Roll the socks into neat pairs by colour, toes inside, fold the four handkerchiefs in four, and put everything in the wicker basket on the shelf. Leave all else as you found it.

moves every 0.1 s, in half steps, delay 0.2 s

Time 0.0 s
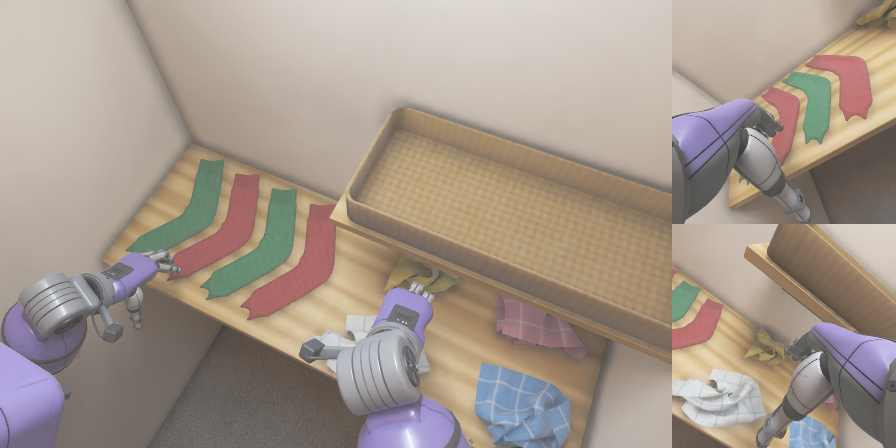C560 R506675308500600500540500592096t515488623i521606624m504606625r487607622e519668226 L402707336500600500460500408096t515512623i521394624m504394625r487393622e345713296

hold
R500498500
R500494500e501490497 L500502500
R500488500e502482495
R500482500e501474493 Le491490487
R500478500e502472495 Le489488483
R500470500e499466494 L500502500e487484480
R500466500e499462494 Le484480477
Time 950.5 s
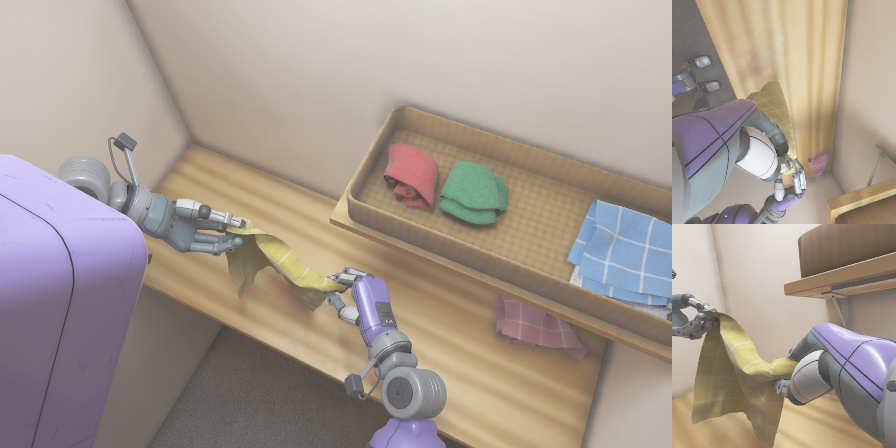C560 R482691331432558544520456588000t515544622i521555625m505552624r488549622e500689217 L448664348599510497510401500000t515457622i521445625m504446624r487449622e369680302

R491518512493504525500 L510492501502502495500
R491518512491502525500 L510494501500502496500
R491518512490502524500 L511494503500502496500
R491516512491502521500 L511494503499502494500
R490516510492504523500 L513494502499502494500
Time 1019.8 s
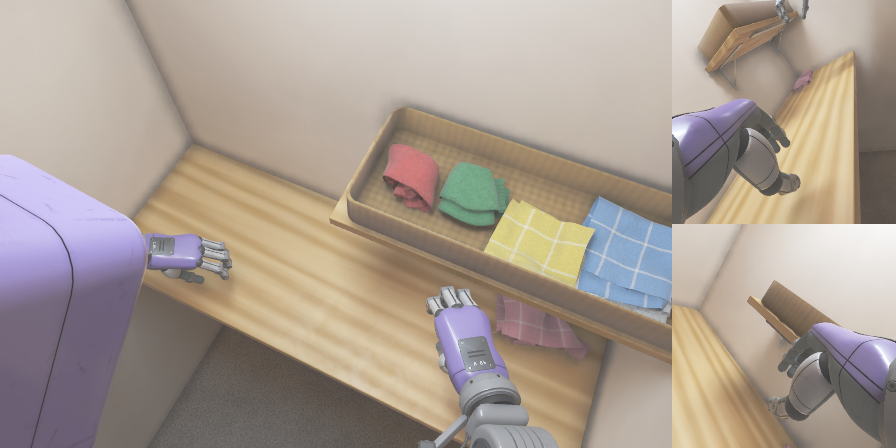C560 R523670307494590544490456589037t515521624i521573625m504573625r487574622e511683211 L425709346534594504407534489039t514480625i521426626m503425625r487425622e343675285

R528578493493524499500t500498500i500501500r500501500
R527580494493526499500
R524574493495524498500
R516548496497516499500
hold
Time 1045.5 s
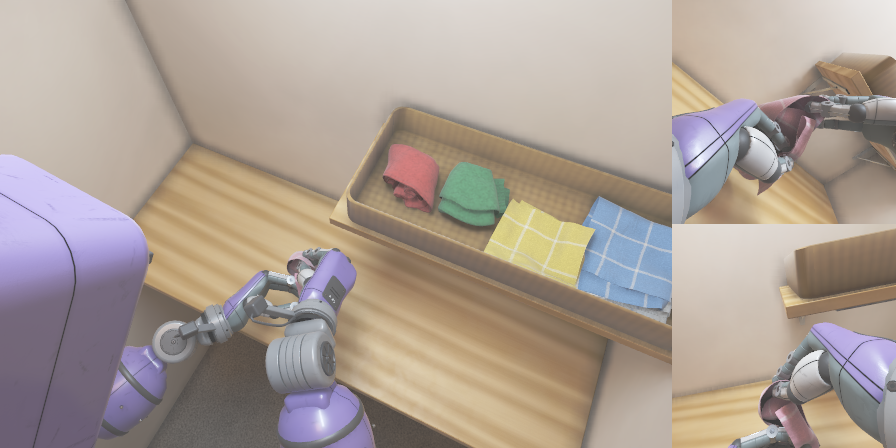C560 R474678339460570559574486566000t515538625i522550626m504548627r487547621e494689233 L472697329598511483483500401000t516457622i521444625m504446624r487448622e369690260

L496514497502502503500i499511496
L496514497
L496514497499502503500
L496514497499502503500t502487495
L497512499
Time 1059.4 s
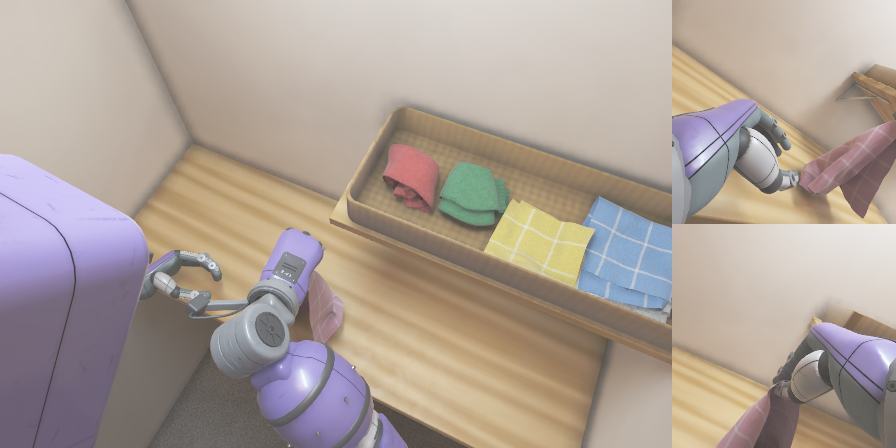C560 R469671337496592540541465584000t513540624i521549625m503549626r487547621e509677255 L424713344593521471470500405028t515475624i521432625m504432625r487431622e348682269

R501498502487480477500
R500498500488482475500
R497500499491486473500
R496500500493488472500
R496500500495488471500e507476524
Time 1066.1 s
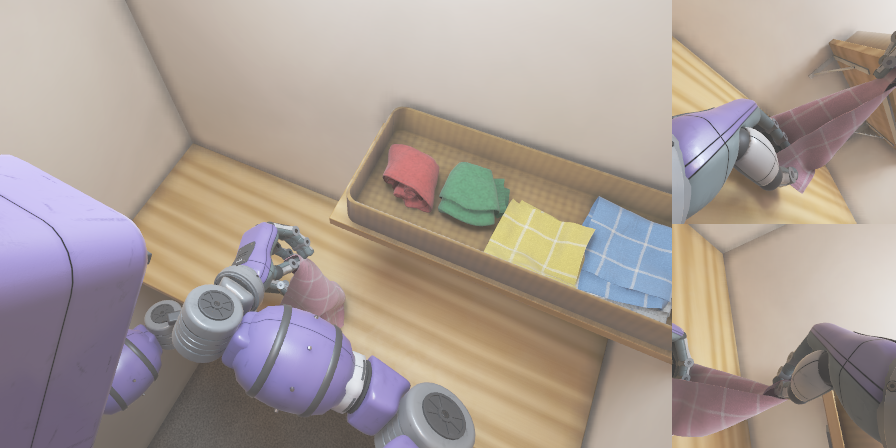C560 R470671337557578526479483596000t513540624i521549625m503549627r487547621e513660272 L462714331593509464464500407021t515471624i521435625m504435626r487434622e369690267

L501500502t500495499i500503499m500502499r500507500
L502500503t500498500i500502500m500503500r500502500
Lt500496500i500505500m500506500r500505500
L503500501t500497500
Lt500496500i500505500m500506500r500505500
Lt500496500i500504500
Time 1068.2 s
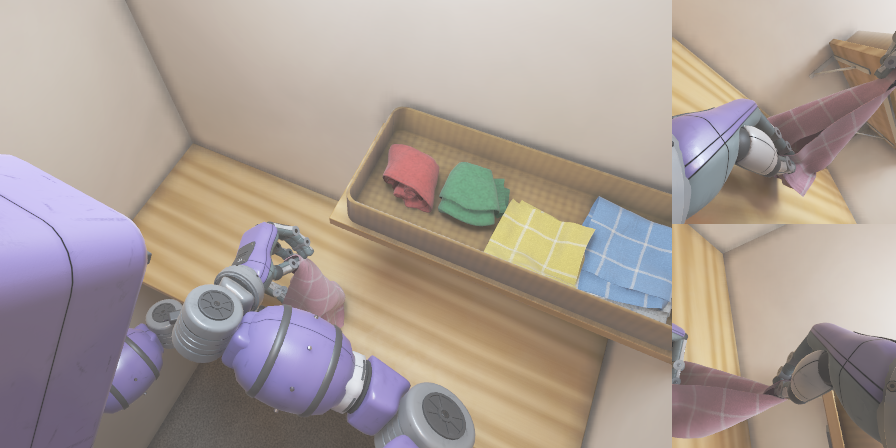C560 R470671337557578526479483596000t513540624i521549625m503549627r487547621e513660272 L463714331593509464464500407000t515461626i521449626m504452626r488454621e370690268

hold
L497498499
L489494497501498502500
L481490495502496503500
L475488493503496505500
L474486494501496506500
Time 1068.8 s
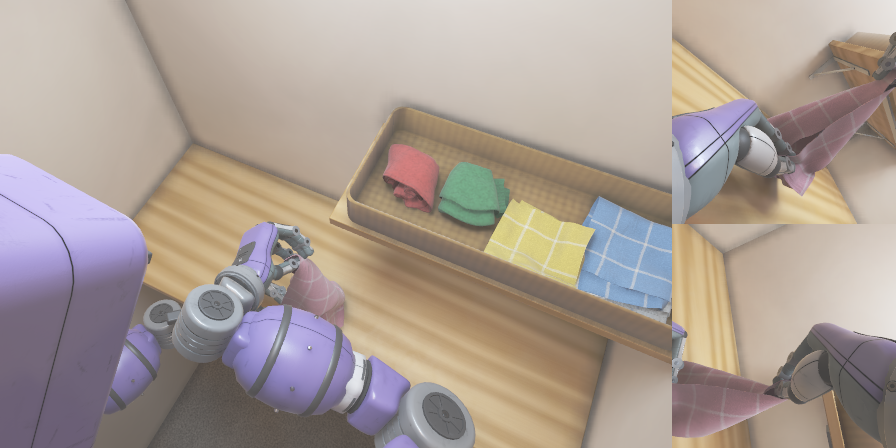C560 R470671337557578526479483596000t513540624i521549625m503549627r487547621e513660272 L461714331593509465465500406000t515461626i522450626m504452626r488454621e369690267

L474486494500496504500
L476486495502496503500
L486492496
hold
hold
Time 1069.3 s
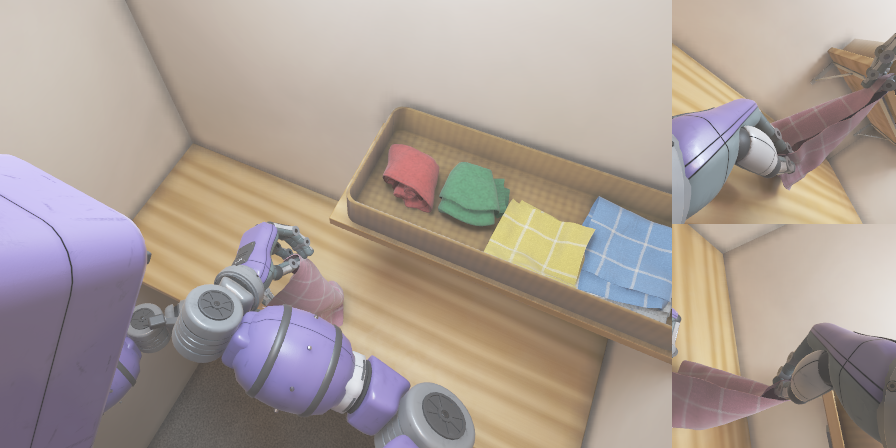C560 R470671336557578526479483596000t513540624i521549625m503549627r487547621e513660272 L455710330594514468468500405000t515461626i522450626m504452626r488454621e360688264

hold
hold
hold
hold
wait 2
R502500499503504510500 L497496502504498500500
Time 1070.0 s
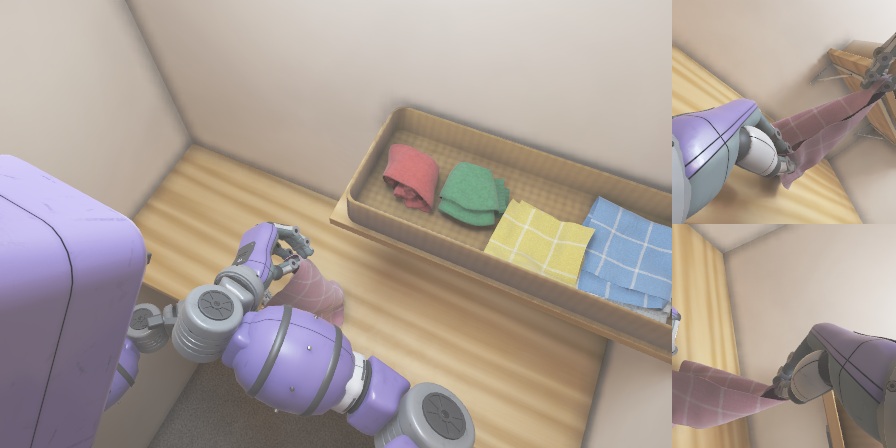C560 R470671337557578526479483596000t513540624i521549625m503549627r487547621e513660272 L455710329594514468468500405000t515461626i522450626m504452626r488454621e360688264

R504498500505510520500 L491492505510498501500
R504498500505512525500 L490490506513498502500
R503498498505512525500e503510489 L490490506513498502500
R503498498506514527500 L488490507513496502500
R506498499505516529500 L488490507514496501500
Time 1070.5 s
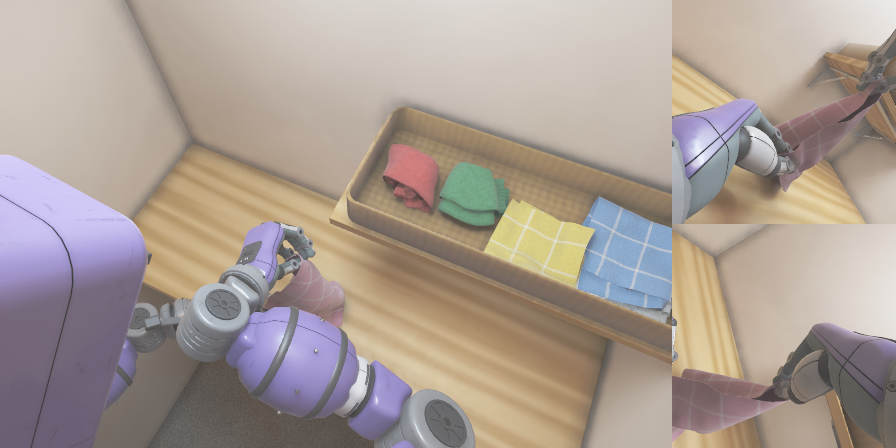C560 R470671336548584525487478597000t513540624i521549625m503549627r487547621e514662270 L454709330594517470469506405000t515461626i522450626m504452626r488454621e360688262

R503498498505514529500 L489488509514496501500
R503500498505514529500 L491488508514498501500
R503498498506516531500 L490488506514498501500
R503500498506516531500 L488488507514498501500
R503500498507516533500 L488488507516496500500
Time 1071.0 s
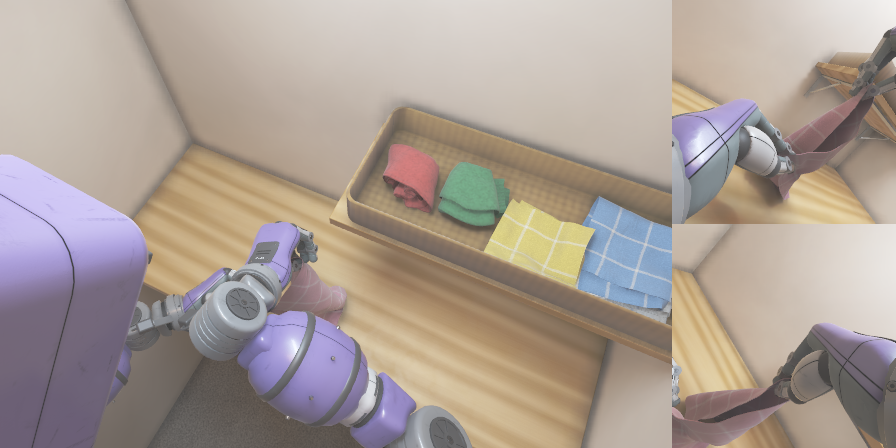C560 R470671336528593524506473596000t513540624i521549625m503549627r487547621e513667265 L451706333595522475472518406000t514461626i522450626m504452626r488454621e360688260

R505500497507516533500 L489486509517496502500
R505500497509518529500 L491488508517496502500
R503500498514522529500e494522473 L489486509517498502500
R503502496517522527500 L488486507517498502500
R502502495517524527500 L488486507517496502500
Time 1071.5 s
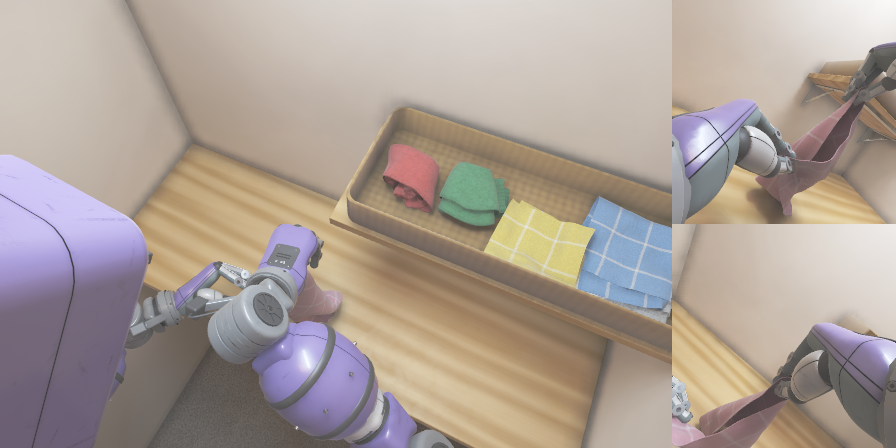C560 R471671335505596528529471591000t513540624i521549625m503549627r487547621e511673259 L448703335595526482474531408000t514461626i522450625m504452626r488454621e361688258

R502502495517524527500 L488486507517496502500
R503502496517524527500 L488486507517496502500
R501502497515520523500 L491488508513498502500
R501502497513514518500 L494492506510498501500
R501502497511512515500 L496492505508500502500
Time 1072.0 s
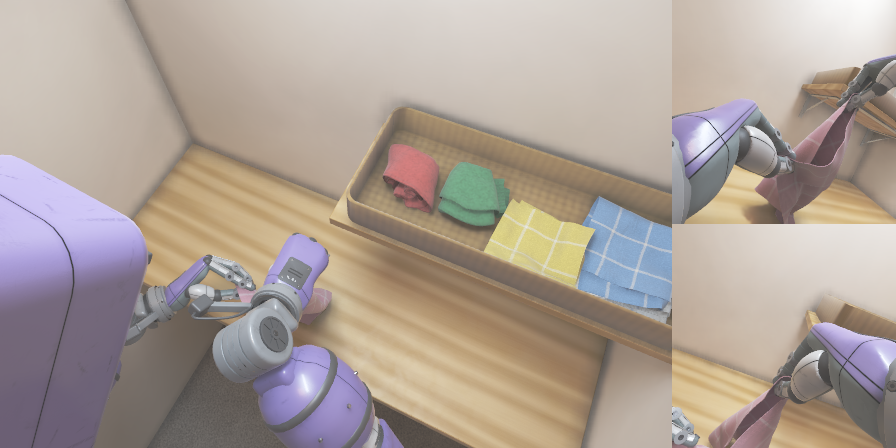C560 R471671335490590543554468578000t513540624i521549625m503548627r487547621e507680251 L445700337595530489476544413000t514461625i522450625m504452626r488454621e362688257

R501502497510512513500 L495492503509500504500
R499502498510514513500 L493492504509500504500
R499502498510512513500 L493494504507500505500
R499502498511512515500e489510485 L494492506507502505500
R501500497509512516500 L494492506507502505500
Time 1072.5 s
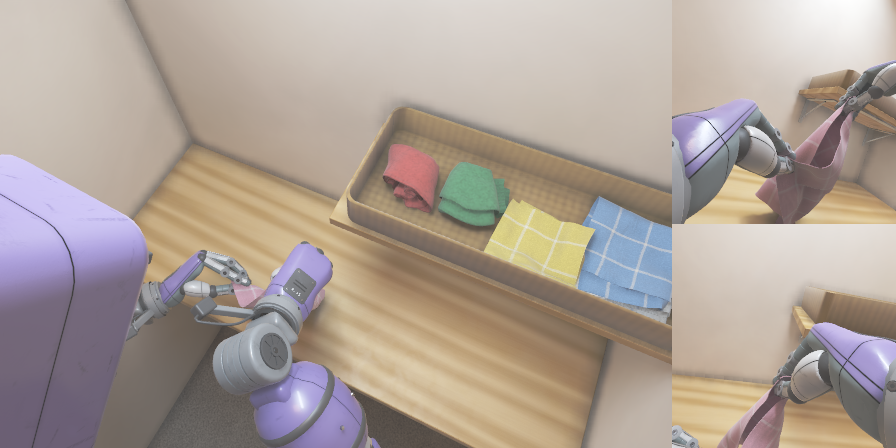C560 R470671335485584552565469569000t513541624i521549625m503548627r487547621e504682247 L443698338594533491475549417000t514461625i522450625m504452626r488454621e361688257

R501502497506512515500 L496492505507502505500
R502502499504510516500 L495492503507500508500
R502502499504510519500 L493492504507500508500
R502500499504512519500 L493492504507500505500
R499500498504510519500 L494492506507502505500
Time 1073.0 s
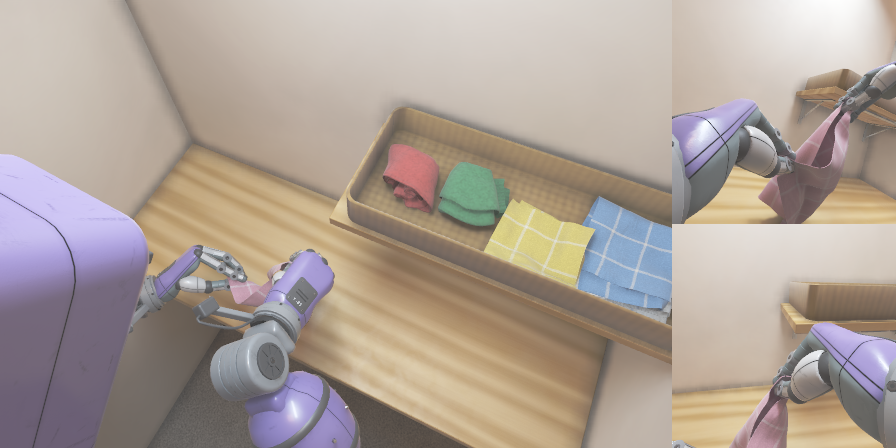C560 R470671335479577560577475560000t513541624i521549625m503548626r487547621e500686243 L442696339592539493471553420000t514461625i522450625m504452626r488454621e358687259

R499502498501510518500 L496492505507502505500
R499502498502510520500e488504495 L496492505508502507500
R500502500502510520500e502498499 L493492504508500507500
R503502498502508520500e514494501 L493492504508500507500
R502502499500508521500 L495492503506502506500
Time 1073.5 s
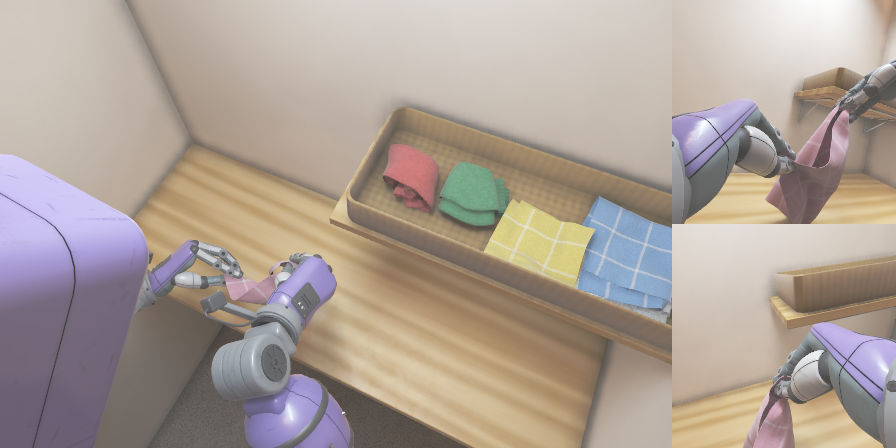C560 R470671334472572563584487552000t513541624i521549625m503548626r487547621e496687242 L440694340590544494468557424000t514461625i522450625m504452626r488454621e356686260

R501502497499510519500 L496492505506502506500
R499500498501510518500e489504497 L494492506507502505500
R499502498502508520500e503498498 L494492506507500505500e486492508
R502502499502508520500e513494499 L494492506507500505500
R502500499502510520500 L495492503508502507500
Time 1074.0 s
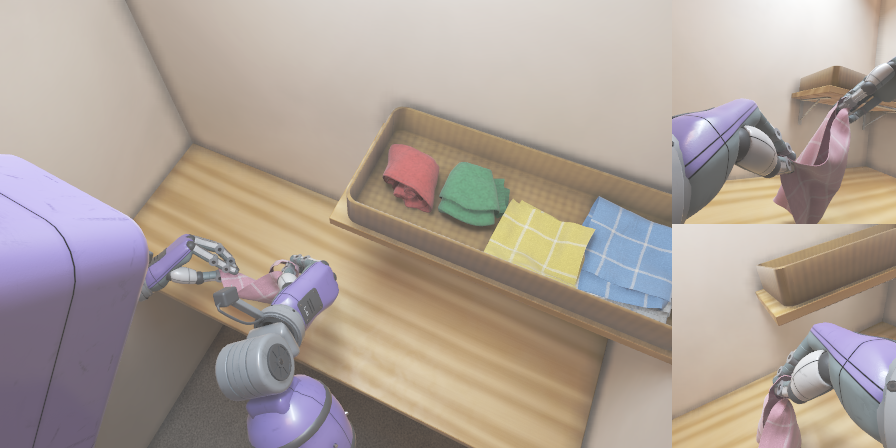C560 R470671334465567566589501545000t514541624i521549625m503548626r487547621e496687241 L439693342587549496464560428000t514461625i522450625m504452626r488454621e354685262

R502502499501510518500 L493492504508502507500
R499502498500508521500e490506494 L493492504507502505500
R499502498500508521500e503500498 L493492504507500505500
R501502497501510518500e514496501 L496492505506500506500
R502502499501510518500 L496492505507500508500
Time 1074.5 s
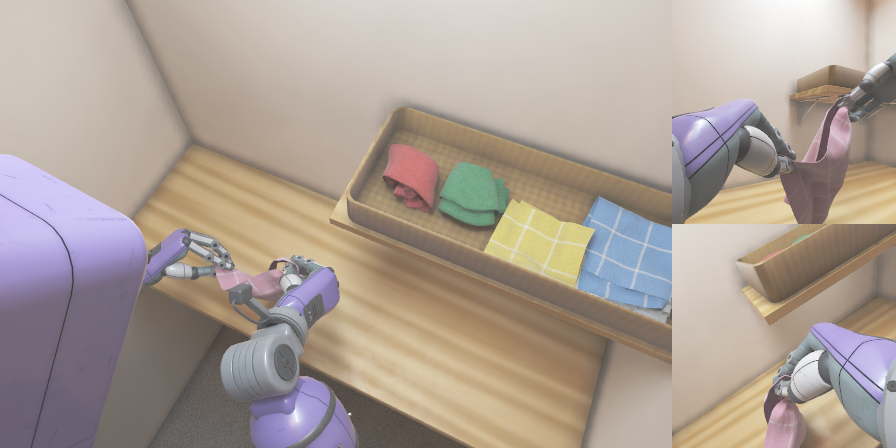C560 R470672334459558570591519538000t514541624i521550625m503548626r487547621e496687240 L437690343584554499459563433000t514461625i522450625m504452626r488454621e350683265

R500502500502508520500 L496492505508502507500
R499502498502508520500 L493492504507502505500
R501502497501510518500e502500495 L493492504507502505500
R501502497501510518500e516494500 L495492503506502506500
R500502500500506512500 L497496504505500504500
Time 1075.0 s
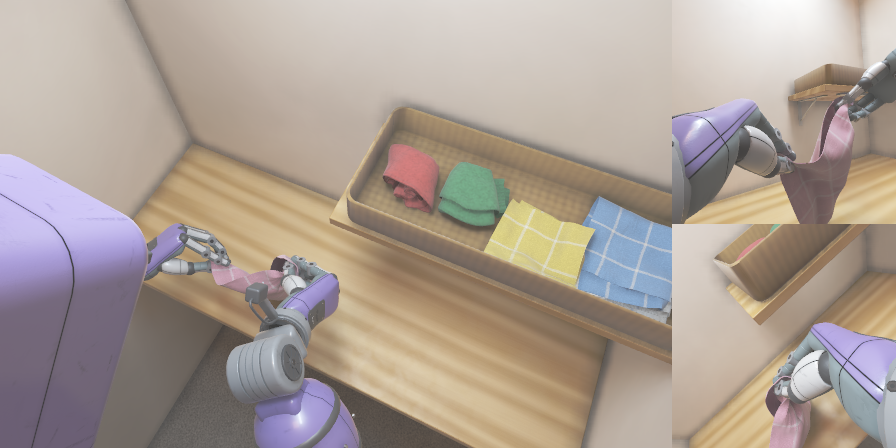C560 R470672334456550574589534531000t514541624i521550625m503548626r487547621e496688239 L435689344581558502455564438000t514461625i522450625m504452626r488454621e348682267

hold
L500500500
hold
hold
hold
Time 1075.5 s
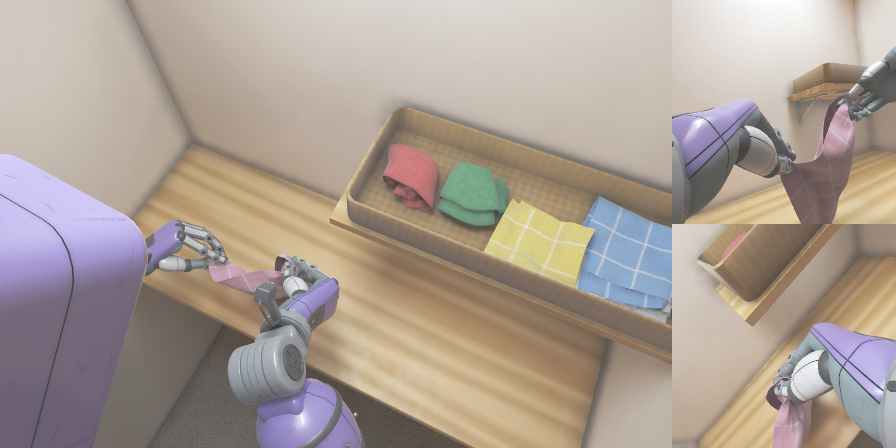C560 R470672333455547576588539527000t514541624i521550625m503548626r487547621e497687239 L435688345580560504454565440000t514461625i522450625m504452626r488454621e347681267

hold
hold
hold
hold
hold
Le512508493
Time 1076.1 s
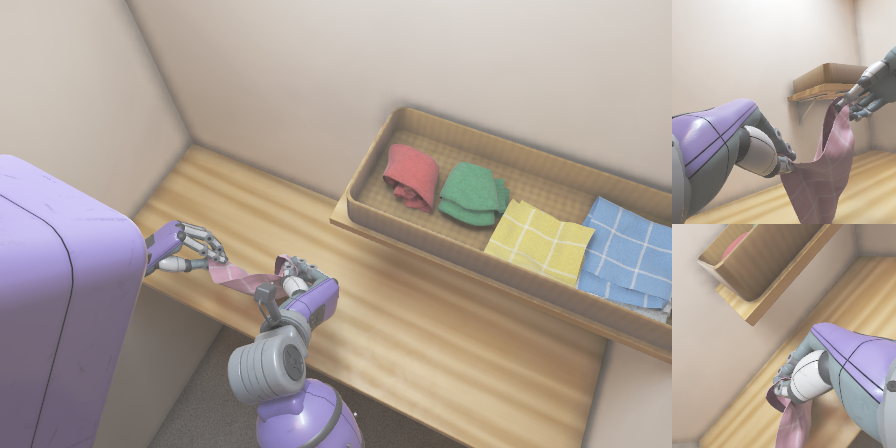C560 R470672334455547576588539527000t514541624i521550625m503548626r487547621e497687239 L435688345580560504454565440000t514461625i522450625m504452626r488454621e347681267

Le535522485
Le556530478
Le567532476
Le571530479
Le570526481
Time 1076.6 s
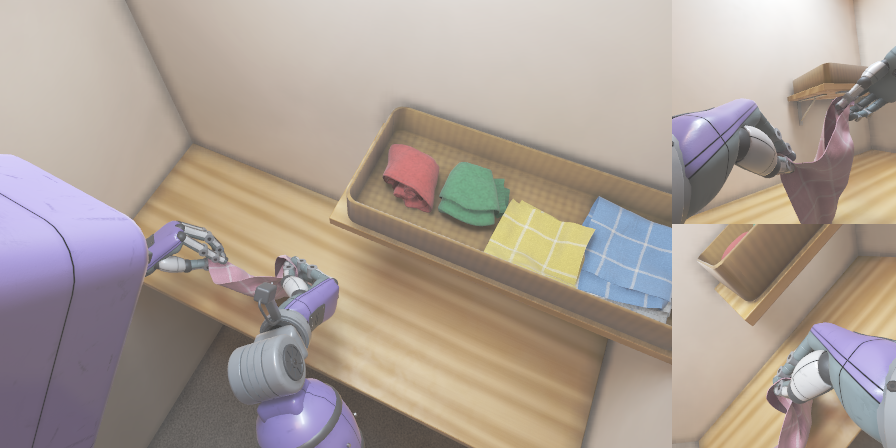C560 R470672334455547576588539528000t514541624i521550625m503548626r487547621e497687239 L435688345580560504454565440000t514461625i522450625m504452626r488454621e356686263

Le551516489
hold
hold
R500500500
hold
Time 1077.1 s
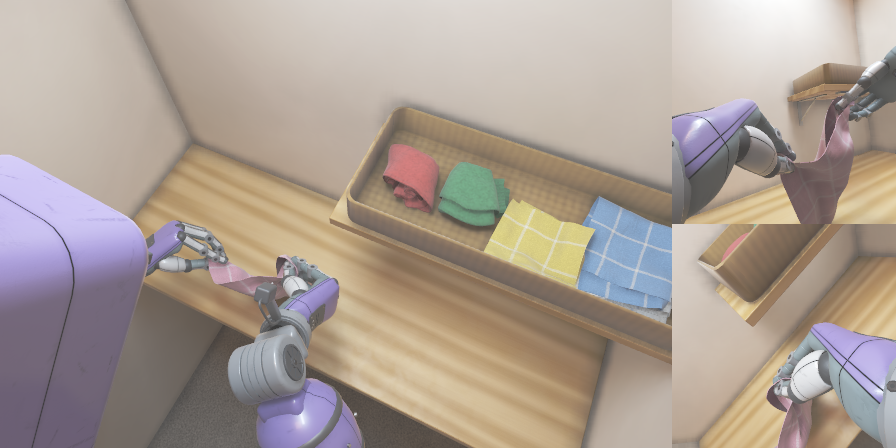C560 R470672334455547576588539527000t514541624i521550625m503548626r487547621e497687239 L435688345580560504454565440000t514461625i522450625m504452626r488454621e367690261

hold
hold
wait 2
R499502498499506514500 L495494503505502504500
R501504497496512530500e496502500 L491486508511502508500
R501504497491514537500e503498510 L489482509515502510500
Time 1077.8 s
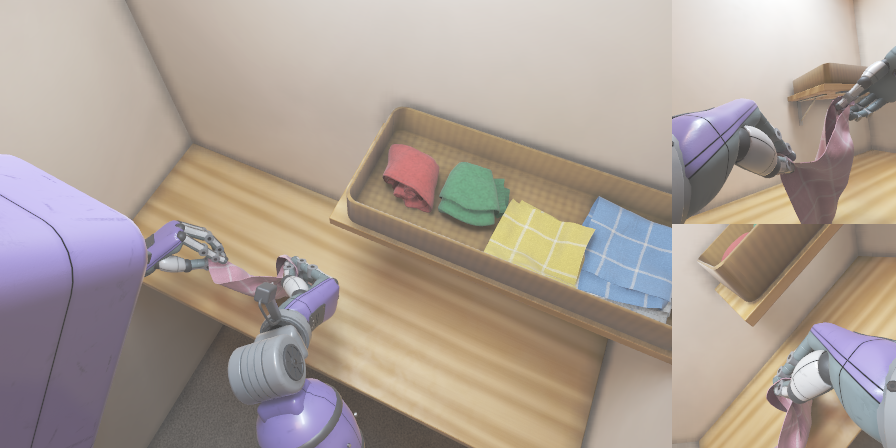C560 R470672334455547576588539527000t514541624i521550625m503548626r487547621e497687239 L435688345580560504454565440000t514461625i522450625m504452626r488454621e366690261

R502502499488514536500e512494516 L489484509514502513500
R499502498487512535500e512492516 L489484509514502513500
R499504498487512535500e514492513 L489484509513502511500
R501504497487512535500e510492510 L491486508513502511500
R501504497487512535500 L491484508513502511500
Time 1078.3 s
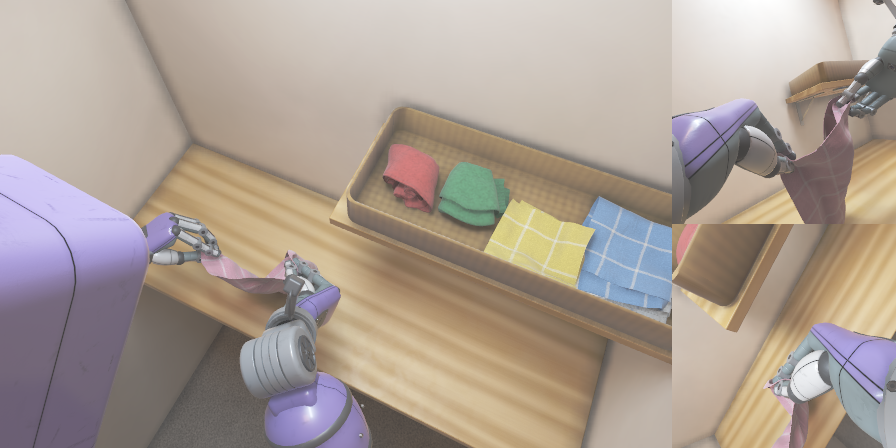C560 R470672333451539578575565515000t514541624i521550626m503548626r487547621e498687241 L432684347574566509447567448000t514461625i522450625m504452626r488454621e363689264

R498504497486512533500 L491484508513502511500
R498506497485510531500e480506505 L491486508512502509500
R499504498488510532500e496500505 L491484508512502509500
R499504498490512531500e508498502 L492484507512502509500
R499504498489512529500 L492484507512502509500
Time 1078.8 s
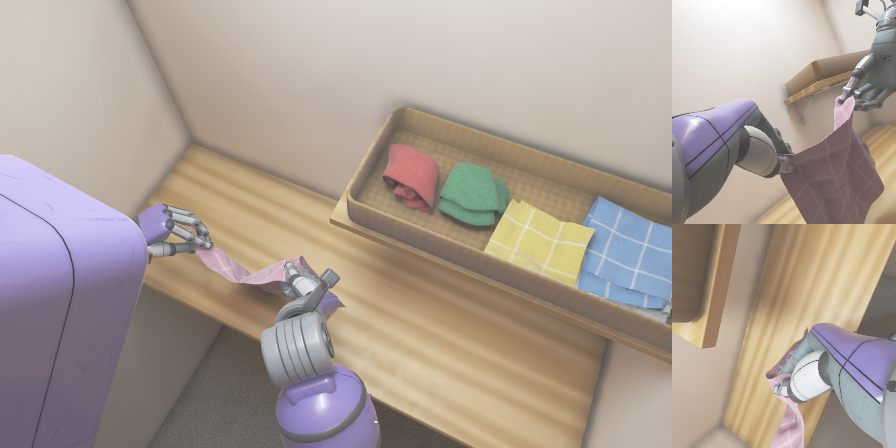C560 R469673332448533579551586498000t515542624i521551626m503548626r487547621e496687243 L429680349567572516439567457000t514460625i522450625m504452626r488454621e359687268

R499504498488510527500 L492486507511502508500
R497504499488508527500 L492486507509502508500
R498506497490510526500e482504496 L492486507509502508500
R498506497491510525500e498502492 L495486507509502508500
R499504498492508523500e512498493 L496488505511502508500
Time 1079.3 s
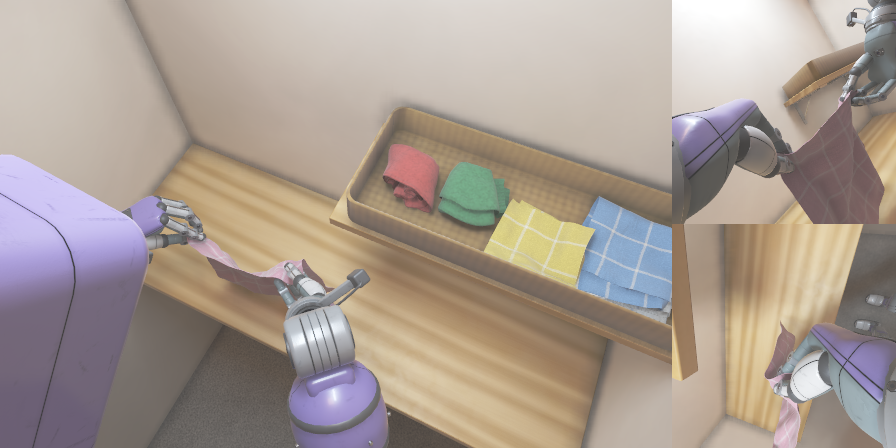C560 R469674332448527581526595485000t515542624i521551626m503547626r487547621e493687243 L427677351562575522433565465000t514460625i522450625m504452626r488454621e356685272

R499504498494504515500 L497494504
R500500500
hold
R500500500500500500500
hold
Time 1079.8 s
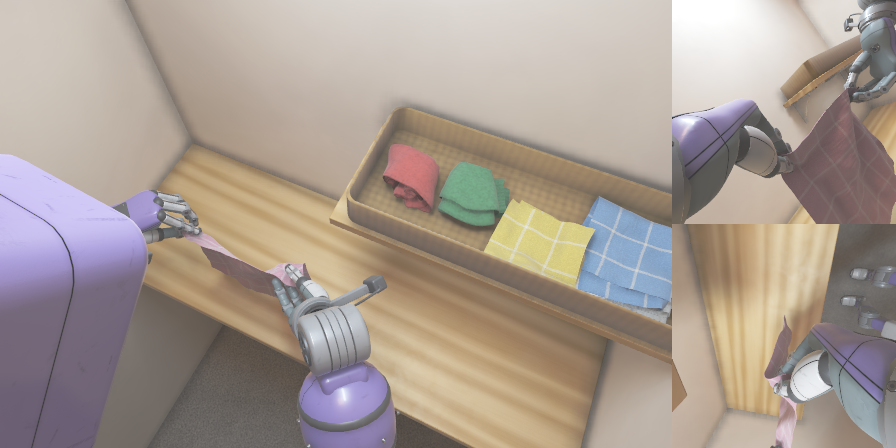C560 R469675332449524582513597479000t515542624i521551626m503547626r487547621e494687242 L426675353559576526430564469000t514460625i522451625m504452626r488454621e355685273

R500500500
hold
hold
hold
hold
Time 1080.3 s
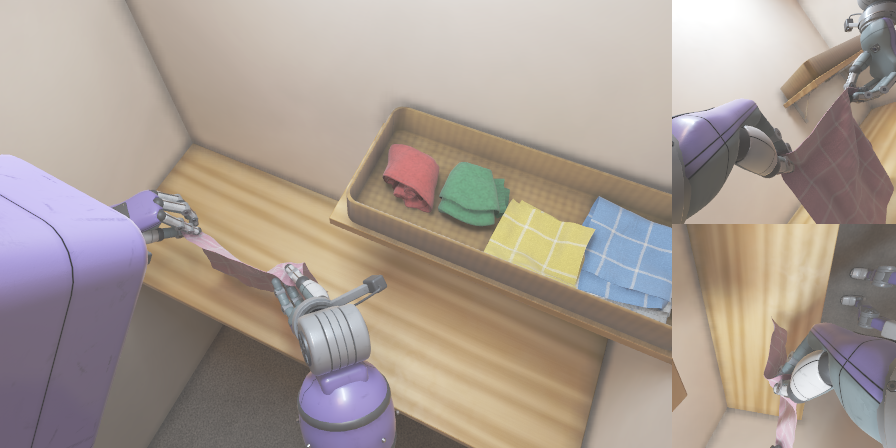C560 R469675332449524582513597479000t515542624i521551626m503547626r487547621e494687243 L426675353559576526430565469000t514460625i522451625m504452626r488454621e355685273

hold
hold
hold
hold
hold
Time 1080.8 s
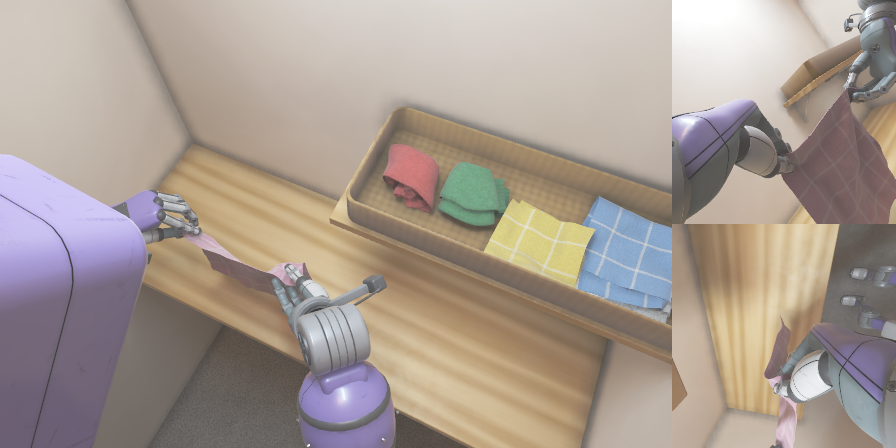C560 R469675332449524582513597479000t515542624i521551626m503547626r487547621e494687243 L426675353559576526430565469000t514460625i522451625m504452626r488454621e355685273

hold
hold
hold
hold
hold
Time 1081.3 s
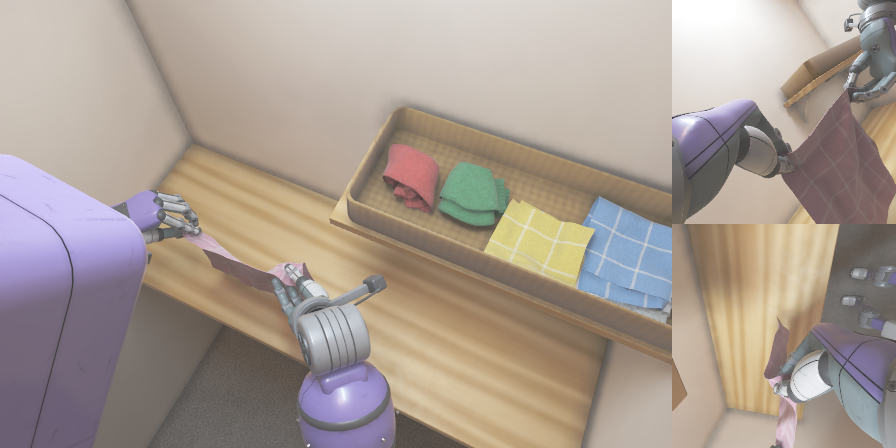C560 R469675332449524582513597479000t515542624i521551626m503547626r487547621e494687243 L426675353559576526430565469000t514460625i522451625m504452626r488454621e355685273

hold
hold
hold
hold
R487502482501498502500 L486502483502506499500
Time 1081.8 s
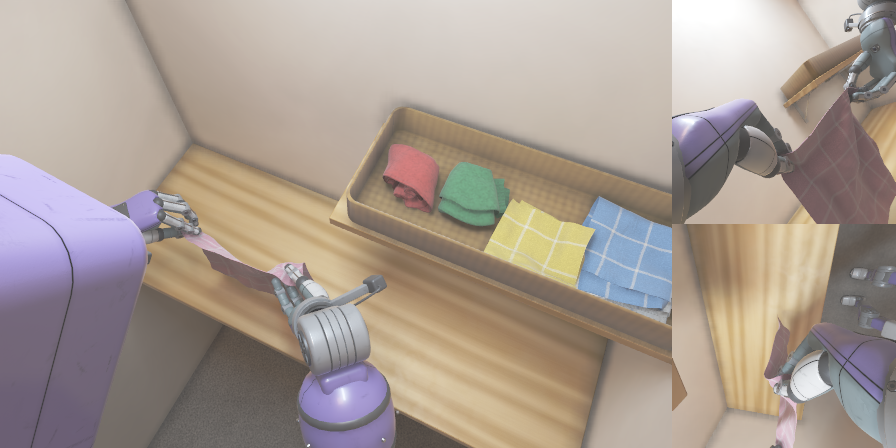C560 R469675332449524582513597479000t515542624i521551626m503547626r487547621e494687243 L426675353559576526430565469000t514460625i522451625m504452626r488454621e355685273

R475506464504496503500 L470504467501510497500
R467506454504496503500 L459506456503514496500
R466506452504496503500e493512451 L459506456502516495500
R470510450504494503500 L466510455502514495500
R473514448505494504500 L472514449500512496500
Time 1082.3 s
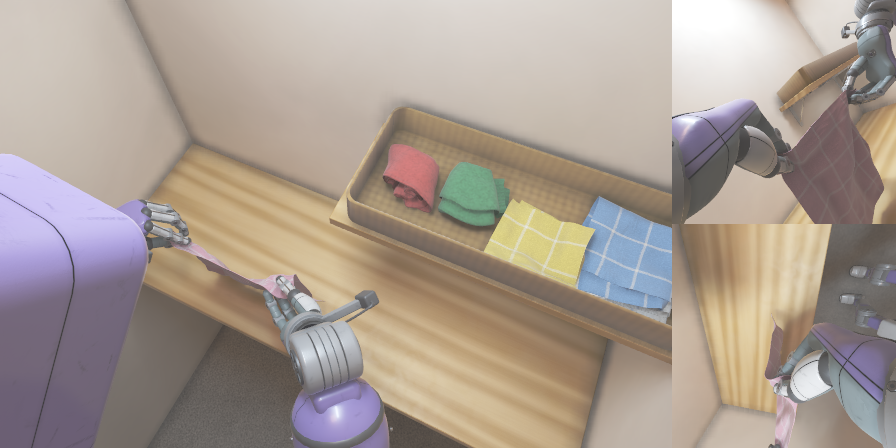C560 R464676325446522582512598482000t515542624i521551626m503547626r487547621e492690234 L420675346562575523429566475000t514460625i522451625m504452626r488454621e350683267

R474516446505494504500 L473516444500510496500
R475520447504494503500 L472520447500510496500
R480536461e479504434 L479536463501506497500
R489552476499498498500e464504440 L489554476
R492562486496500497500 L494564485
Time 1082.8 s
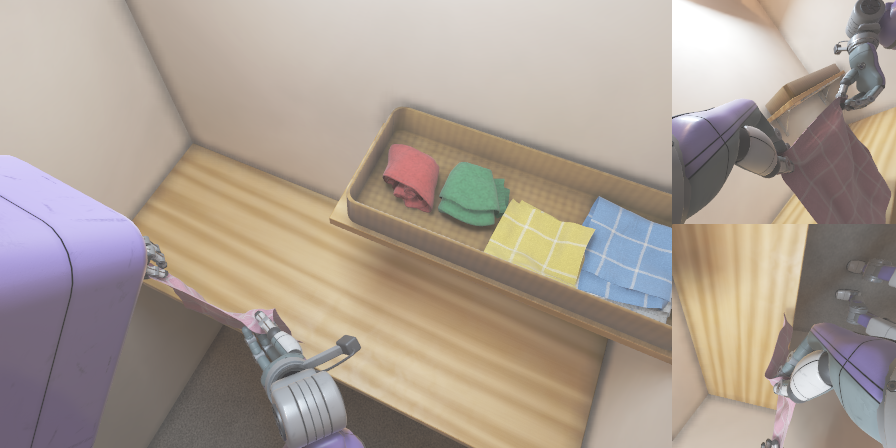C560 R457680311442517580510598486000t515542624i521551626m503547626r487547621e489691217 L412679333567572517430569482000t514460625i522451625m504452626r488454621e349682254

R494558490496500497500 L494560490
R495540491496500497500 L496540493
R500516496 L498516497
L500502500
hold
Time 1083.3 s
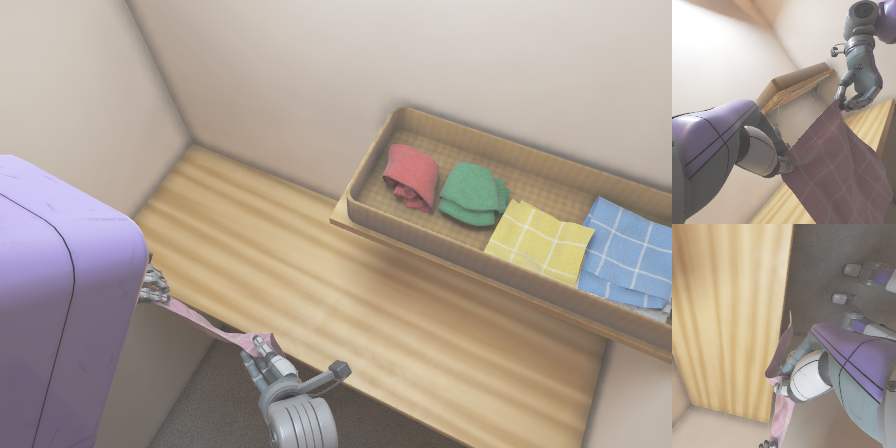C560 R455692308442520579512598483000t515542624i521551626m503547626r487547621e484691209 L411692330568572517431570483000t514460625i522451625m504452626r488454621e352683249

hold
R500500500 L500500500
hold
hold
hold
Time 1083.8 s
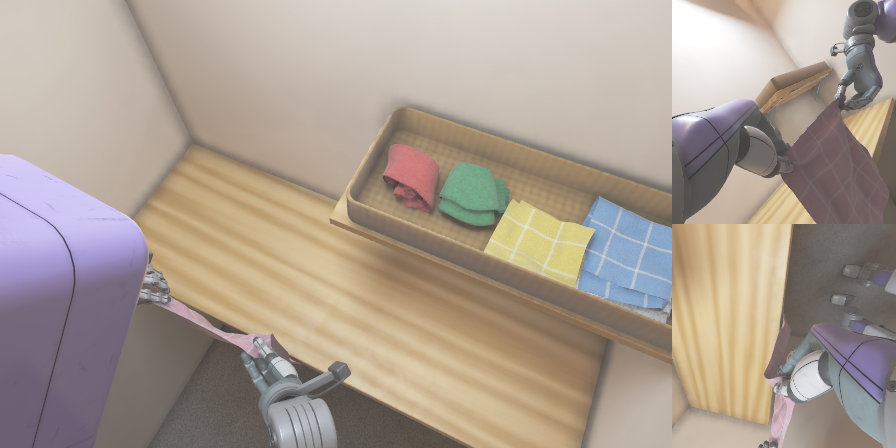C560 R455692308442521579512598483000t515542624i521551626m503547626r487547621e484691209 L411692330568572517430570483000t514460625i522451625m504452626r488454621e352683249

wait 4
R506504515500502500500 L508504514499496503500
R514508529500504500500 L516508528500492504500
R519512538500506500500 L519510538498490505500
R518512536500506500500 L519510538498490505500
R517510534500506500500 L517510534498490505500e517510522
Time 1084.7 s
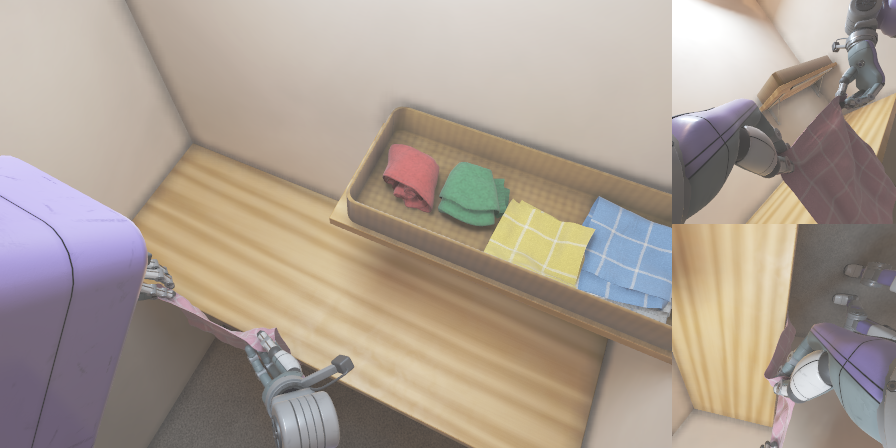C560 R457693312444521580512598483000t515542624i521551626m503547626r487547621e484691211 L413693333565573519430568480000t514460625i522451625m504452626r488454621e353683251

R518508536 L518508536498490505500
R516508537497506499500 L520506535498490505500
R516508537497506499500 L521508537498490505500
R515508535499506498500 L518508536498490505500
R518508536499506498500 L518508536497490506500
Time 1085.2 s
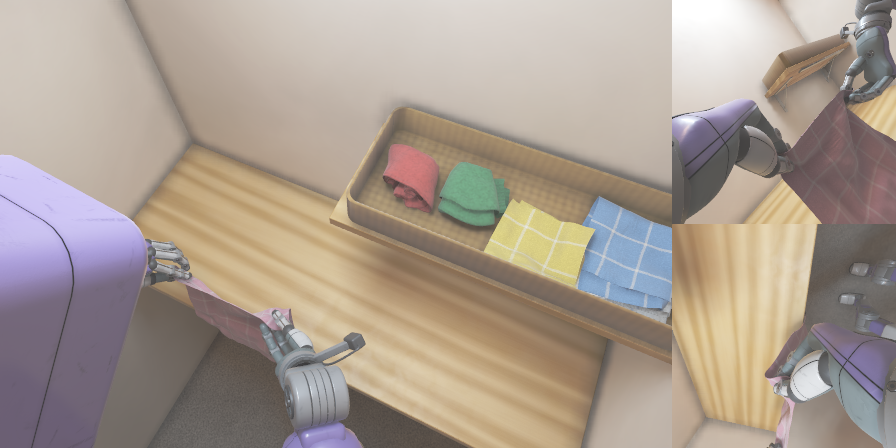C560 R462696322448522583511598481000t515542624i521551626m503547626r487547621e484692220 L418696344560577523428564472000t514460625i522451625m504452626r488454621e357686258

R519510538499506498500e509498532 L518508536497488506500
R520512539499506498500 L522512538497488506500
R520516539497506499500 L523514540498486505500
R519516538498506501500 L522514538498486505500
R518514540500506500500 L520514539498486505500
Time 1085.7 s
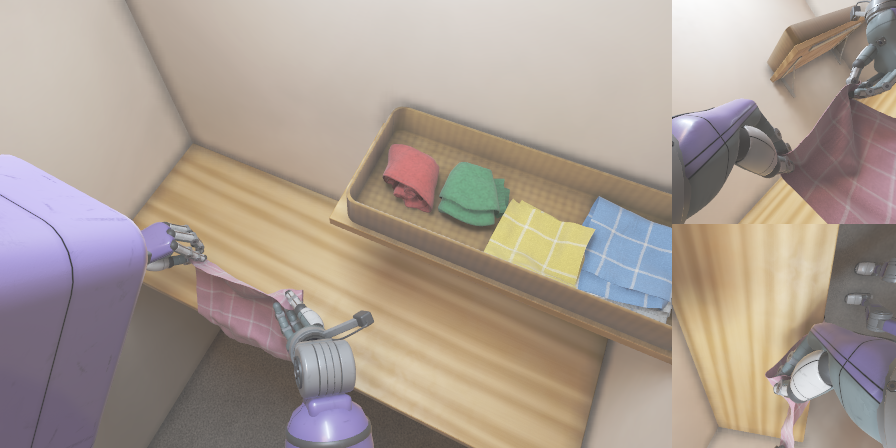C560 R467699332452523585511597480000t515542624i521551626m503547626r487547621e485692228 L423699353553581527428559463000t514460625i522451625m504452626r488454621e361688265

R518516540499508498500 L520516539497486506500
R519516538497508499500 L521516537497486506500
R518516536497508499500 L520516535497486506500
R517516534499506498500 L520516535497488506500
R517518534499506498500 L518516536496488505500e537508521
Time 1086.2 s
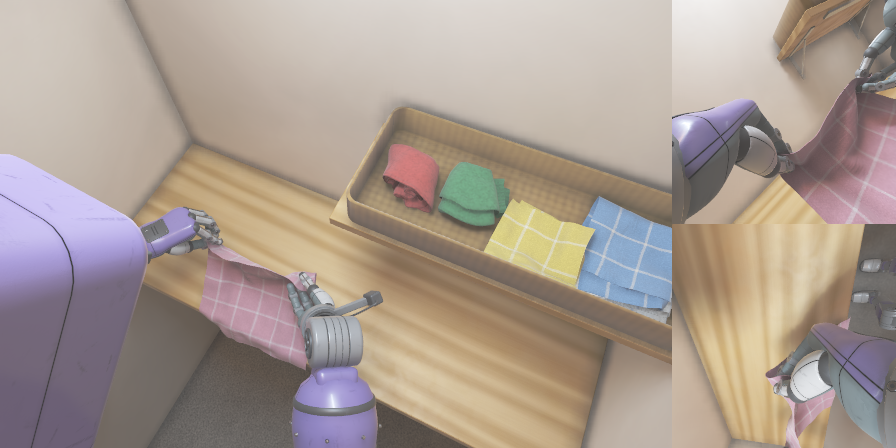C560 R471703341457524587510597478000t515542624i521551626m503547626r487547621e485691234 L427703362546584530430555454000t514460625i522451625m504452626r488454621e366689270

R515518535497506499500 L518516536496486505500e539506520
R514518533497508499500 L519518533496486505500e522502519
R509516520497506499500 L511516519498490505500e502498512
R502518503497504499500 L499520503499494503500e490498499
R497516495496502497500 L497518495499494503500e494500490
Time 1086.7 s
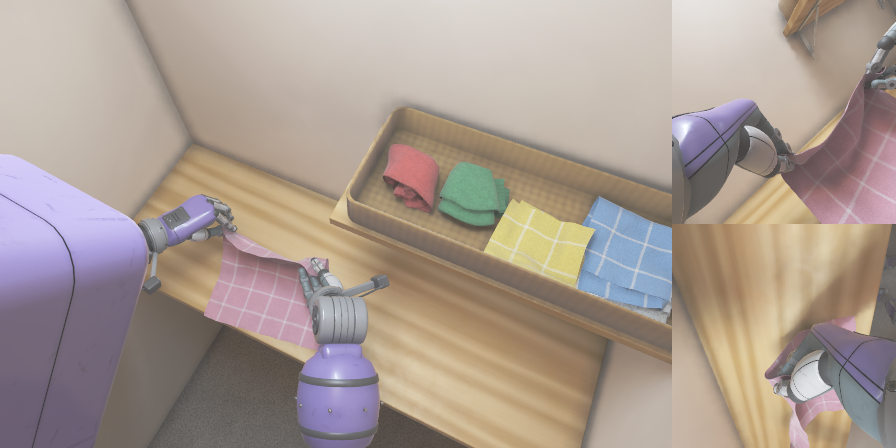C560 R475707350462526589510597476000t515542624i521551626m503547626r487547621e484690242 L432707371539587532434550444000t514460625i522451625m504452626r488454621e373690275

R495518491496502497500 L498518492e499502487
R492514486494502497500 L497512486498496501500
R491508480492502498500 L491508480498498501500
R488502479494500497500e501502490 L489504476499500503500
R490504478495500498500 L488506479
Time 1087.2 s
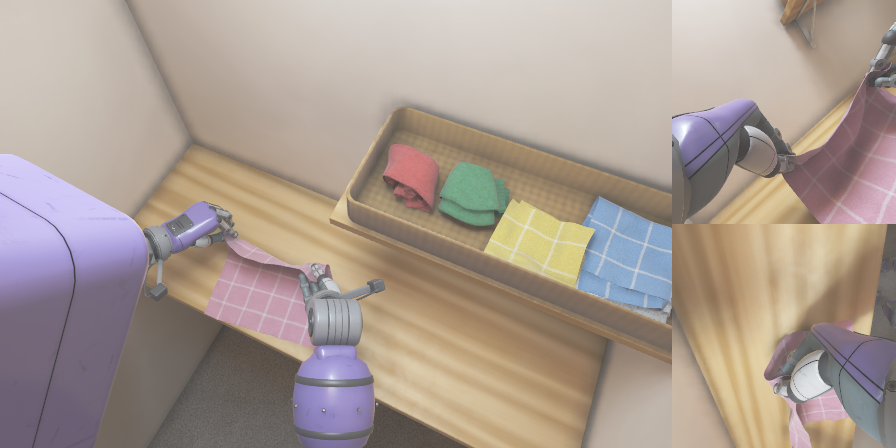C560 R474712348464530588511595472000t515542624i521551626m503547626r487547621e483690241 L431711369536588532435548441000t514460625i522451625m504452626r488454621e372691273

R494504485 L493504488498500501500
R498502497497500499500
hold
hold
hold
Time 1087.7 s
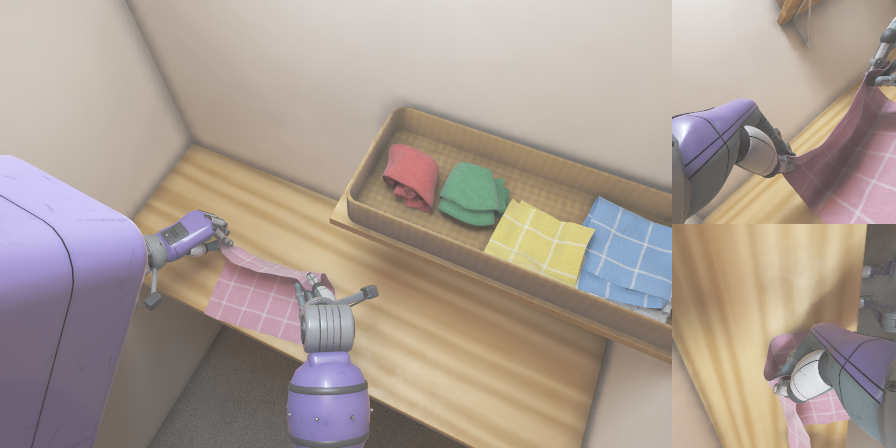C560 R473712344465534587513594468000t515542624i521551626m503547626r487547621e483690239 L429712366535588531434547441000t514460625i522451625m504452626r488454621e371691269

hold
R502502495 L499504487500494500500e494500481
R504506491497498499500 L499508473500486500500e490500462
R507508487 L500510463500482500500e492500449
R508506489497496499500 L498508464500482500500e498500451
R508506489497496499500 L499508466500484500500e502498451
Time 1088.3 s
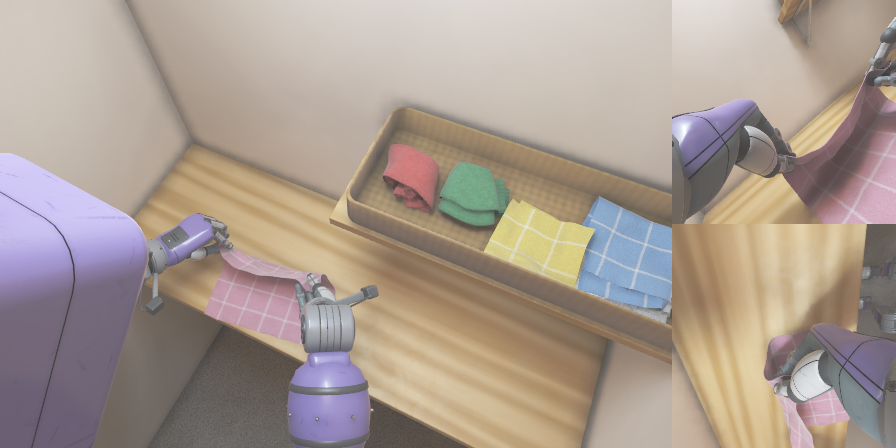C560 R473713344464535587513594468000t515542624i521551626m503547626r487547621e483690238 L429713363534588533437547438000t514460625i522451625m504452626r488454621e370691266

R505508488496498497500 L499510466500484500500e502496451
R499512482496500497500 L496514468e488492463
R492518474494500497500 L492522470498496501500e471490477
R491522471494500497500 L491526471e462488485
R491520473494500497500 L491526471499500503500e463488487
